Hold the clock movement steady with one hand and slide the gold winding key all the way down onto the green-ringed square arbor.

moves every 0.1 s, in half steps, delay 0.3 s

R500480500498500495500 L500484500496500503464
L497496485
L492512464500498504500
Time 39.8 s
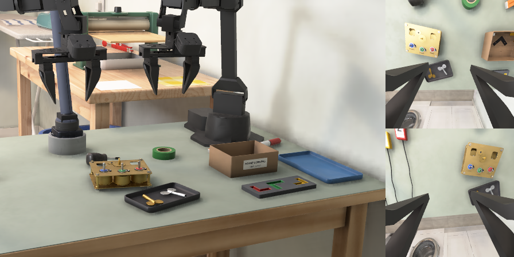C515 R438575580499600500588501547066 L490575612501600501589499546066

L490534435502498508500
R499480502 L486554413502496513500
L486564401503494515500
L486570397501492519500
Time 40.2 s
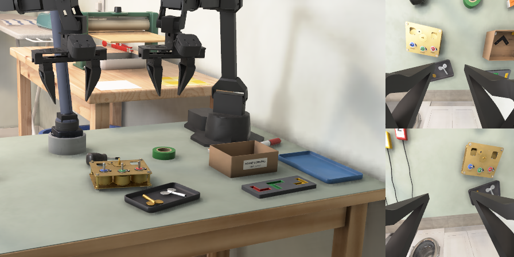C515 R438575580499600500588501547066 L489576609500600502588499547042

L485574398501492519500
L485578398500492521500
L485582403502492522500
L484588407501492523500
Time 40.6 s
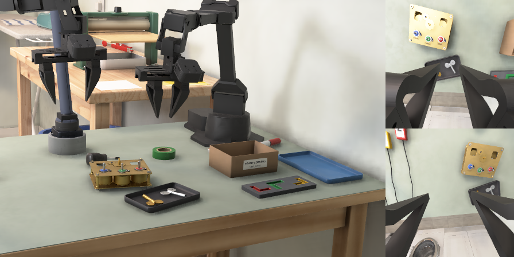C515 R438575580499600500588501547066 L487588596492600505587504549030

L486594417502490526500
L487600427501488528500
L490596447504488527500
L494584465504490523500
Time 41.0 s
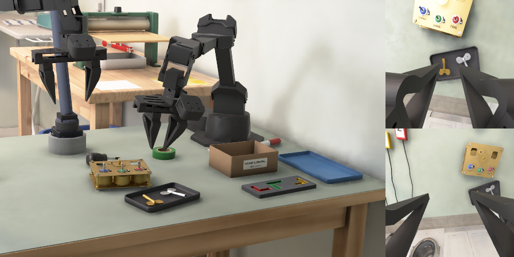C515 R438575580499600500588501547066 L485602582482598507584512553030

L497556480502494517500
L497526489
L498506495
hold
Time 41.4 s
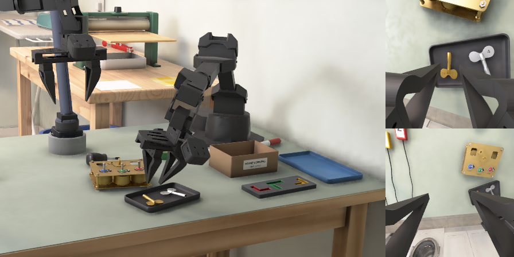C515 R438575580499600500588501547066 L483619575469595510578519559030

L499494497499500502488
L497484494495498502500
L492466486487498500500
L489464483480498498500
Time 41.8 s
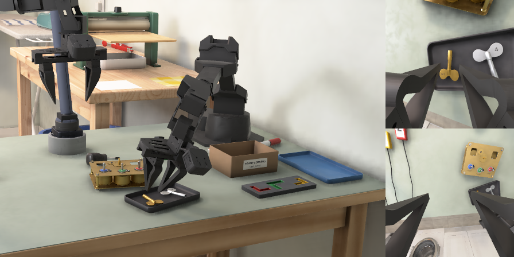C515 R438575580499600500588501547066 L483621574467594509577522559030

L488470484479500497500
L487470486480500498500
L490462485480500498500
L492454485
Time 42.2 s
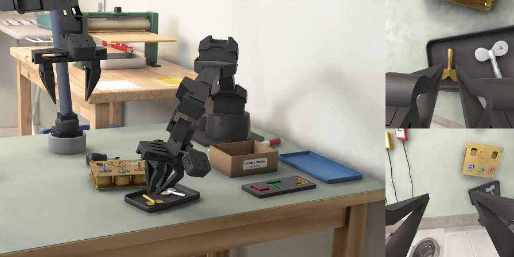C515 R438575580499600500588501547066 L483624573468594507577522560018

hold
hold
L496452491
hold
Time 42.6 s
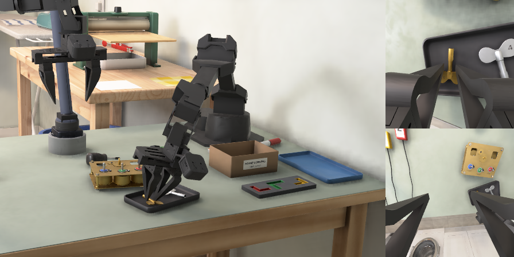C515 R438575580499600500588501547066 L482626572470595503577523559018

L496452491489500503482
L497470494492500502500
L498496499497500501500
L497506501500500500500
hold
L497508501
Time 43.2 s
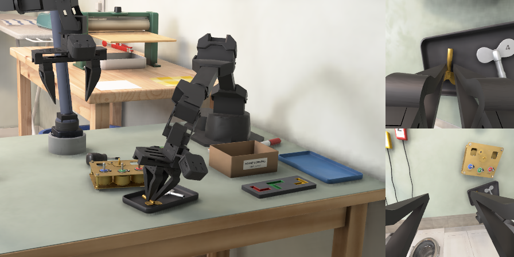C515 R438575580499600500588501547066 L482626572470595502577523559008

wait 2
R500478509498496495464 L496476498494508506500
R500476516497492494500 L496448495491516513500
R504480525494488490500 L496436500489526521500
R508488532492486489500 L495428504487530527500
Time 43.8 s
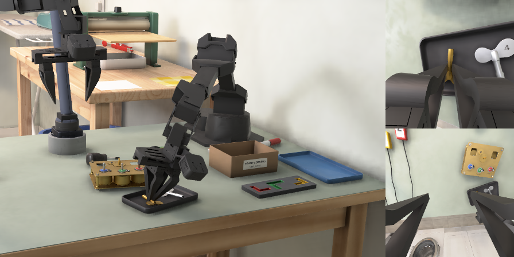C515 R438575580499600500588501547066 L482626572469595502577523559007

R509492534492486489500 L496420503484534530500
R508490536493486487500 L495410502480534532500
R508488536493486487500 L491400500475534534500
R509488534492484485500 L490396501472532535500
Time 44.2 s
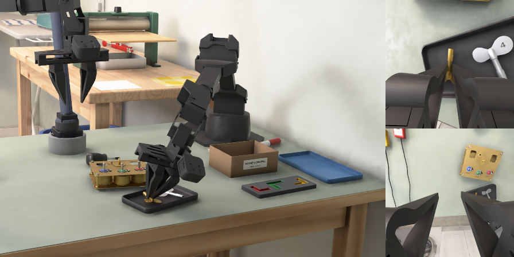C515 R439577583499600498586502551031 L481625574461592506582532548007

R510486533492484485500 L489398503470530534500
R511484531492484485500 L488400505467530535500
R509484530492484485500 L487402507466528534500
R509486530492484485500 L486404508465526535500
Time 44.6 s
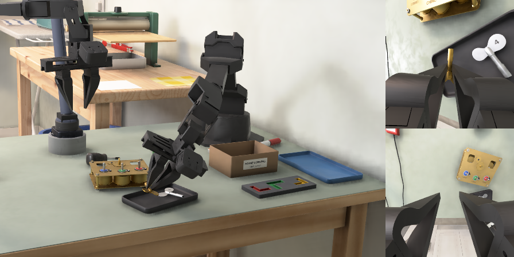C515 R441581588501600495582502557030 L480620575448585508583548529007

R508488527492484485500 L485404510463524535500
R508490527494484485500 L485406515460522535500
R510496524493486487500 L484408516459520534500
R511506522494486490500 L483410518457518533500
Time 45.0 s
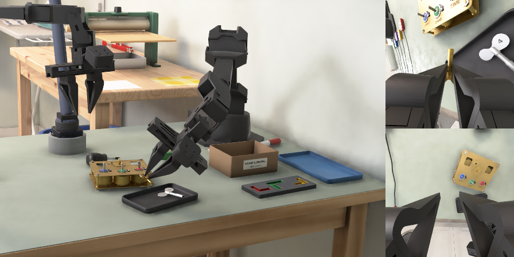C515 R443585592505600491577502563030 L478614578435576508576564509007

R511516522493484492500 L482412520455516532500
R512526520492484493500 L483414523453514531500
R510530519492484493500 L482416524452512531500
R511532517494484494500 L481416526451510528500
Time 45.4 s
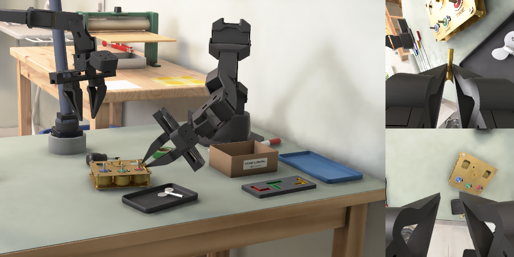C515 R445589595509599489573501569030 L476609581424565505564576488007

R510532515494484494500 L478420529449508527500
R509530512494484494500 L476422532447504526500
R509530512492484493500 L473426533448502524500
R509530512493484492500 L472430535447500521500
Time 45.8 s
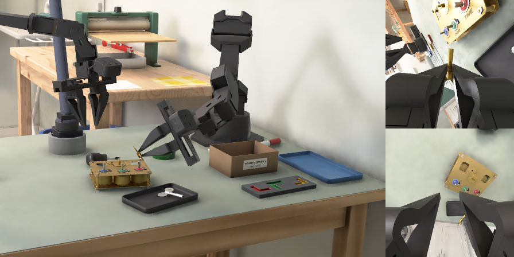C515 R446594598512598486567502574030 L473604586415553500550580467007

R509530512493484492500 L473434533447498519500
R508532511495484493500 L476438532444494515500
R509532509494484494500 L477442531443492512500
R508532507494484494500 L477446531445488509500
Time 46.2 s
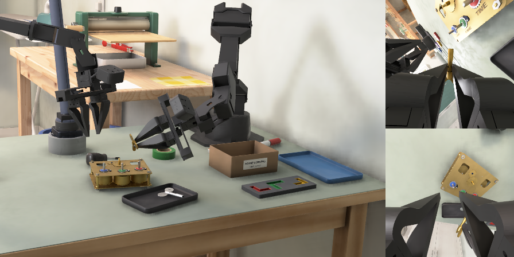C515 R447599599516597484561503579030 L470600591410542490540575447007

R509532505492484493500 L479450530445486504500
R510532503493484492500 L481456526447484501500
R510534503493484492500 L484460525447484496500
R511534501495486493500 L485466524449482493500
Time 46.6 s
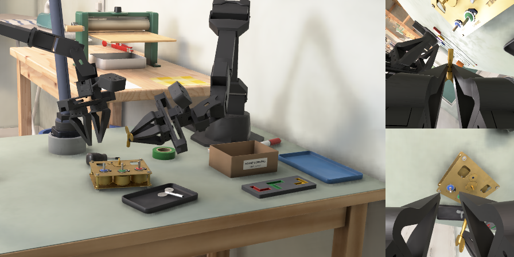C515 R449605600520596483555504584030 L466598596408533477539560430007

R509530500494488494500 L489470521451482489500
R507522499496490495500 L490474518453480486500
R504512500 L495478513455480482500
L497480510459480480500
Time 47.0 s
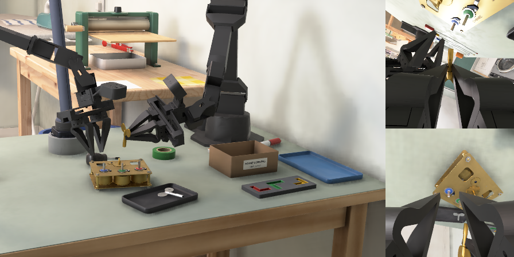C515 R450610600525595481549505587030 L464598600412529463546539421007

L499480506465484481500
L498478504473488483500
L499474502
hold
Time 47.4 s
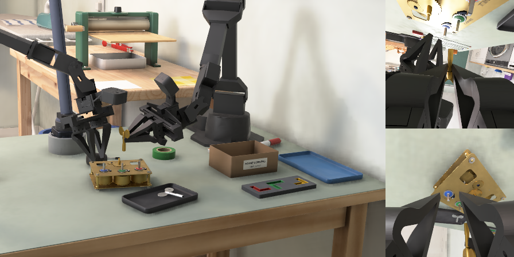C515 R450613600526595480546506588030 L463600602419529448557516420007

hold
hold
R511502501502500501500 L495480497486496508500
R517510498505502503500 L493494496481492515500
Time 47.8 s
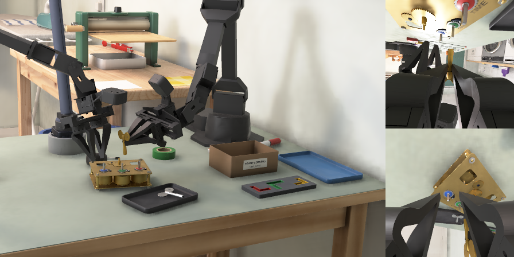C515 R450613600526595480546506589030 L463602602424531444561507421007

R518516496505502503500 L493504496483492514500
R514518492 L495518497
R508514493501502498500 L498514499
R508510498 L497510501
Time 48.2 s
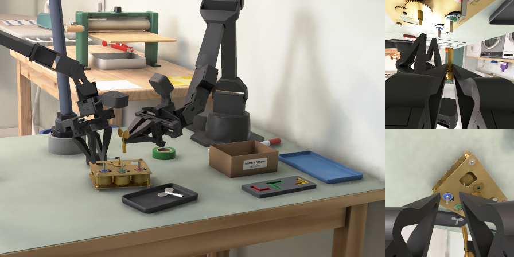C515 R451615600524595482546505589030 L463601601424525440562504422007

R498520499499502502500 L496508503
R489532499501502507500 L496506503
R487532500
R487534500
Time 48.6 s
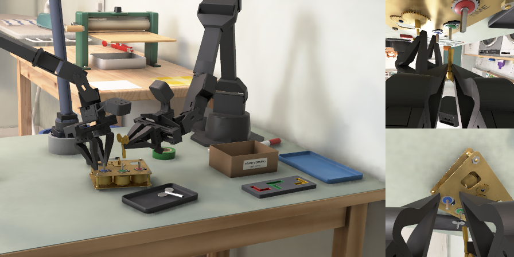C515 R452618600523596482547505588030 L463604601425522438564504423007

hold
hold
L500500500494500506500
L503502499492500511500
L505504498490500515500
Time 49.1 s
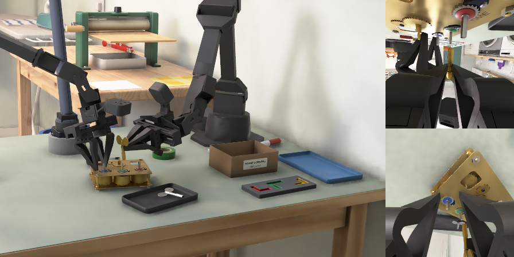C515 R452618600523596482547505588030 L462605601425522438564504423007

L505504498490500515500
L505502498
hold
L504498497498498504500
